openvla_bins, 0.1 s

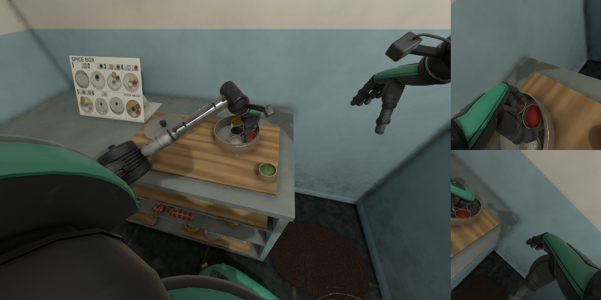R 353 -90 404, 4 68 73, 10 -73 68, 96, tips 15 -12 123, 21 106 124, 4 106 125, -13 107 122, -28 104 102. L 101 -76 641, 5 68 73, -56 62 -55, 40, tips 15 -9 124, 14 -85 125, 6 -43 73, -10 -40 63, -22 -40 58. Base. Camera 506, -5 -68 -73

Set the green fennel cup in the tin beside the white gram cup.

128 128 128 128 128 128 255 128 128 128 128 128 128 128 128 128 128 128 128 128 128 128 132 134 114 128 127 127 108 128 128 128 129 128 128 128 128 128 128 128 129 128 128 128 128 128 128
